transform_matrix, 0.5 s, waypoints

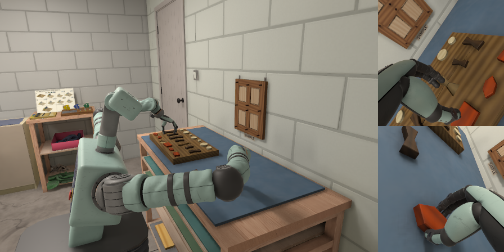R 595 -82 32, 1 0 -100, 46 89 1, 30, tips 13 17 104, 18 58 105, 4 59 105. L 494 458 144, 0 0 -100, -97 25 0, 50, tips 13 -8 104, 17 -71 106, 3 -71 105. Base. Camera 58 -887 568, 37 89 -27, 92 -40 -3
right matrix: -0.889 0.457 0.009 0.595 0.457 0.889 0.001 -0.082 -0.008 0.005 -1.000 0.032; gripper: 0.030; thumb: 0.013 0.017 0.104; index: 0.018 0.058 0.105; middle: 0.004 0.059 0.105
left matrix: -0.252 -0.968 0.000 0.494 -0.968 0.252 0.000 0.458 0.000 0.000 -1.000 0.144; gripper: 0.050; thumb: 0.013 -0.008 0.104; index: 0.017 -0.071 0.106; middle: 0.003 -0.071 0.105
base: 0.000 0.000 0.000

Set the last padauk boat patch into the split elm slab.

right matrix: -0.889 0.457 0.009 0.595 0.457 0.889 0.001 -0.085 -0.008 0.005 -1.000 0.032; gripper: 0.015; thumb: 0.015 0.037 0.099; index: 0.017 0.045 0.101; middle: 0.004 0.053 0.103
left matrix: -0.252 -0.968 -0.001 0.494 -0.968 0.252 0.001 0.458 -0.001 0.001 -1.000 0.144; index: 0.018 -0.071 0.106
